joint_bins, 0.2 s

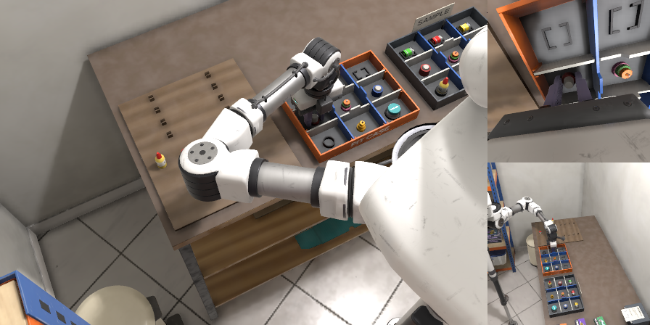R joints -41 82 101 124 -77 -85 -70, 601 -146 19, 0 0 -100, -25 -97 0, 25. Torso joints 655. Base. Camera 122 418 1085, 41 -29 -87, -65 -76 -5

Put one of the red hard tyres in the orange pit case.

128 128 128 128 128 128 128 92 128 128 128 128
